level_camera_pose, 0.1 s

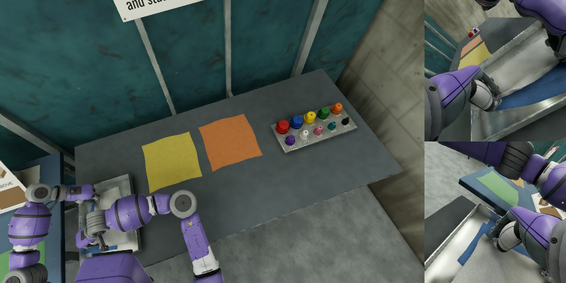R -539 962 67, 0 100 0, -95 0 -30, 0, tips 16 42 122, 24 53 125, 6 51 124, -10 43 56. L -592 962 237, 0 100 0, -95 0 -30, 0, tips 18 -39 122, 23 -53 125, 5 -46 125, -10 -43 56. Base. Camera 989, -7 88 47, 100 8 0
R365741267500600500405500470000t500500500i500500500m500500500r500500500 L352740309500600500405500470000t500500500i500500500m500500500r500500500 B500500500

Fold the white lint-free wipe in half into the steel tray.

R365741267499600500405500470000t502516493i497489495m499491495 L352741309t500483493i498509496m500510494r500501501
